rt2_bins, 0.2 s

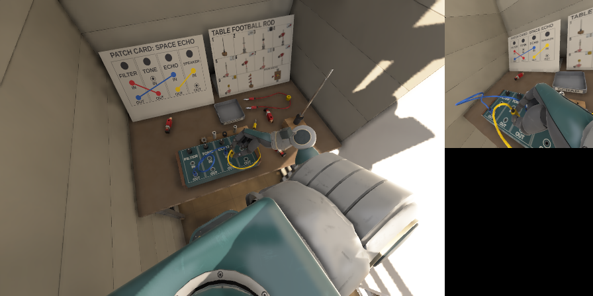R 297 -193 882, -3 82 -57, 100 2 -1, 0, tips 15 36 124, 16 58 125, 7 45 63, -10 43 56, -22 42 51. Head -30 63. Camera 104 -35 1398, 39 -22 -89, -50 -87 0

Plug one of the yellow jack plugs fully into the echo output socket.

0 126 134 117 135 129 127 254 128 128 128 128 128 128 128 128 128 128 128 128 128 128 128 128 128
